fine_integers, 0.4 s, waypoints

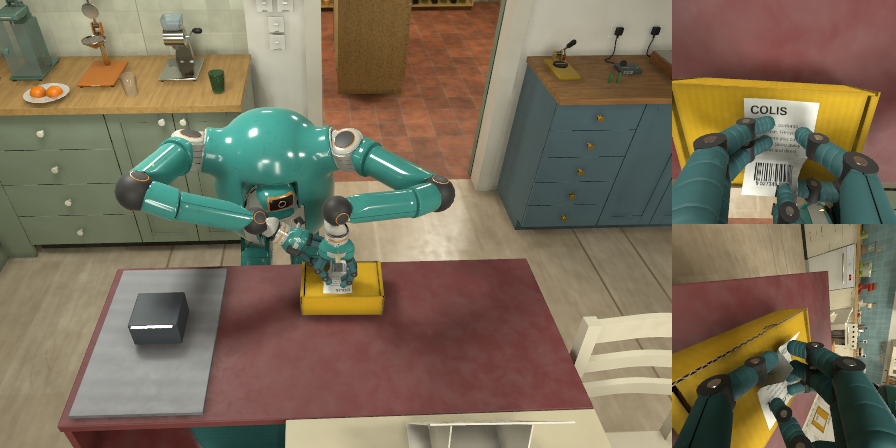R 363 174 101, 7 83 -55, 14 54 83, 8, tips 0 -14 146, 12 11 146, -12 11 146. L 427 185 88, 1 0 -100, -2 -100 0, 21, tips 0 20 146, 12 -18 146, -12 -19 147. Base. Camera 1412 144 1113, -76 3 -64, 4 100 0
36336,17381,10138,-2466,-27509,-14855,849,0,-1449,14562,1151,1125,14644,-1151,1094,14616,42747,18549,8767,31366,-340,102,2114,0,1987,14552,1152,-1757,14633,-1152,-1917,14674,0,0,0

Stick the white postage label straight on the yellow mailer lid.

36363,17431,10145,-2470,-27505,-14847,630,0,-1282,14513,1151,1115,14648,-1151,1103,14612,42735,18783,8168,31407,-308,-23,3287,0,2387,14652,1152,-2671,14943,-1152,-2570,14869,-5,10,1
